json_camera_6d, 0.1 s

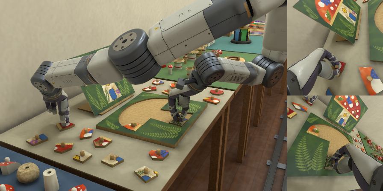R 120 73 997, 4 92 40, -65 -28 71, 5, tips 15 35 124, 23 55 125, 6 56 126, -10 41 61, -21 40 55. L -275 87 1009, 3 93 38, 18 37 -91, 13, tips 15 -31 124, 24 -57 125, 6 -61 125, -9 -40 66, -21 -39 60. Base. Camera 483, -2 -92 -38
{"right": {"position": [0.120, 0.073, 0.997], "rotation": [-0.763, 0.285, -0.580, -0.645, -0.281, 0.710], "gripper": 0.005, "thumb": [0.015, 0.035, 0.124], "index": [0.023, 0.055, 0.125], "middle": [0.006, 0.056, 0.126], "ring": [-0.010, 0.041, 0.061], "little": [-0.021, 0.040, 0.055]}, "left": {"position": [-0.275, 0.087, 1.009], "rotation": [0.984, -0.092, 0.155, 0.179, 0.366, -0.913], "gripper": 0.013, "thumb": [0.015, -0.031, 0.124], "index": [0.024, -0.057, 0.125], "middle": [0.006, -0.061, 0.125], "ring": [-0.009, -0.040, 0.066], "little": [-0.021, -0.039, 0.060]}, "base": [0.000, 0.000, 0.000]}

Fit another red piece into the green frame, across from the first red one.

{"right": {"position": [0.121, 0.074, 0.994], "rotation": [-0.762, 0.286, -0.580, -0.646, -0.281, 0.710], "gripper": 0.000, "thumb": [0.014, 0.038, 0.123], "index": [0.023, 0.053, 0.125], "middle": [0.007, 0.054, 0.125], "ring": [-0.010, 0.040, 0.061], "little": [-0.021, 0.040, 0.055]}, "left": {"position": [-0.275, 0.088, 1.010], "rotation": [0.984, -0.092, 0.156, 0.179, 0.366, -0.913], "gripper": 0.005, "thumb": [0.015, -0.035, 0.124], "index": [0.024, -0.051, 0.126], "middle": [0.006, -0.056, 0.125], "ring": [-0.009, -0.040, 0.066], "little": [-0.021, -0.039, 0.059]}, "base": [0.000, 0.000, 0.000]}
